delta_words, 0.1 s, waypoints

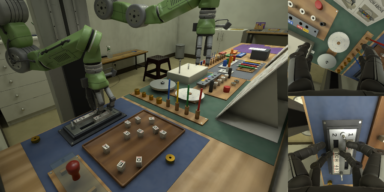R -181 328 553, 0 100 0, 73 0 -69, 46, tips 18 -31 131, 18 31 130, -18 16 148, -18 -16 149. L 241 177 697, 0 100 0, -25 0 -97, 126, tips 18 74 147, 18 -74 147, -18 -74 147, -18 74 147. Base. Camera 1172, -1 45 89, 100 3 0

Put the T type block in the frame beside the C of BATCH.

R down 1 tipaway 0 open 1t500500499i500500500m500505500r500495500 L right 0 tipaway 0 B500500500
